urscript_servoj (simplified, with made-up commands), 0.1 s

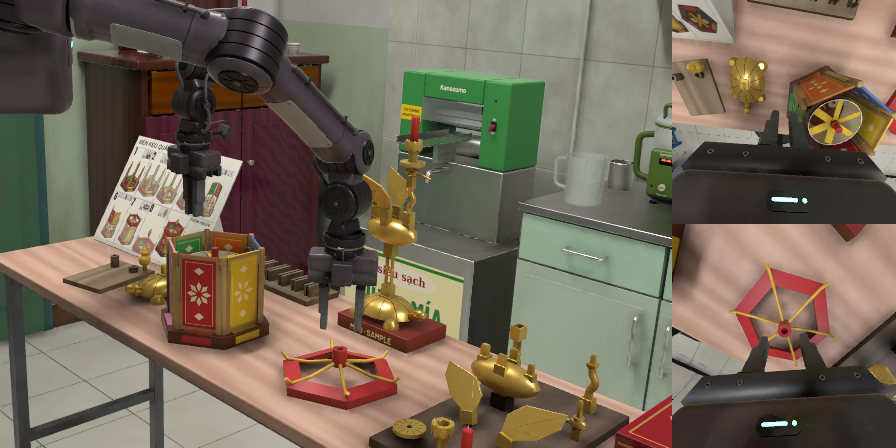R joints 79 20 -121 62 -55 6 67, 549 -174 866, 0 0 -100, 94 -35 0, 44. L joints 95 51 -124 120 -62 -12 5, 363 208 966, 0 0 -100, 50 -86 0, 14. Torso joints 877. Base. Camera 129 -1418 1392, 30 92 -26, 95 -30 4
right: servoj([1.3792, 0.3484, -2.1038, 1.0764, -0.9545, 0.1001, 1.1718])
right: rq_move(153)
left: servoj([1.6565, 0.8891, -2.1586, 2.0965, -1.0810, -0.2113, 0.0946])
left: rq_move(223)
set_torso([0.877])
set_base([0.000, 0.000, 0.0000])

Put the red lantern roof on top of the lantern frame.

right: servoj([1.3827, 0.3463, -2.1055, 1.0753, -0.9568, 0.1049, 1.1641])
left: servoj([1.6395, 1.0933, -2.1760, 2.1243, -1.0784, -0.2551, -0.0863])
set_torso([0.876])
set_base([0.000, 0.000, 0.0003])
